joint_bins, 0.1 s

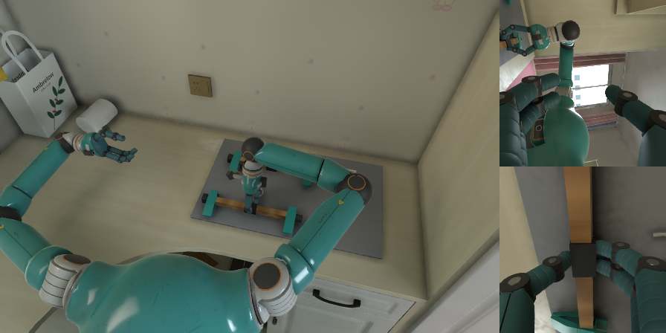R joints 121 73 -75 114 108 -91 80, 453 -165 38, -14 3 -99, 97 -18 -14, 20, tips 0 -18 145, 12 19 146, -12 19 146. L joints 73 81 -29 85 2 81 -89, 508 217 241, -20 -96 19, -4 20 98, 49, tips 0 34 145, 12 -33 146, -12 -33 147. Torso joints 271. Base. Camera -222 -209 987, 67 5 -74, 6 -100 -1

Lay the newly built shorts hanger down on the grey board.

128 128 128 128 128 128 128 13 128 117 132 128 135 130 128 135 130 128 128 128 128 128 128 128 100 128 128 128 128 128 128 128 128 128 128 128 128 128
